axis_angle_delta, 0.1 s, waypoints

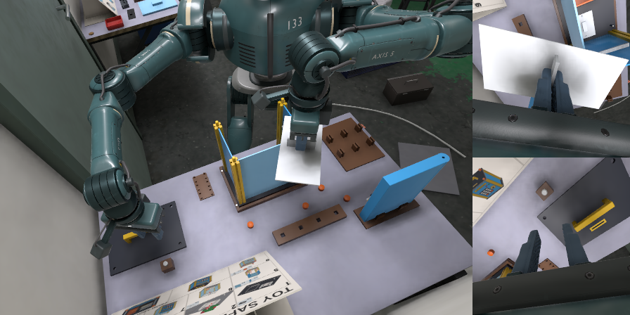R 605 -275 159, 0 0 -100, -6 -100 0, 32. L 441 66 287, 2 0 -100, -99 13 -2, 3. Base. Camera 818 3 768, -57 -12 -81, -7 99 -10

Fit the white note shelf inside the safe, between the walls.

right position: 0.0 0.0 0.0; rotation: 0.49 0.19 0.85 0.5
left position: -1.6 -1.6 0.2; rotation: -0.03 -0.04 -1.00 9.9; gripper: 0.0
base: 0.0 0.0 0.0
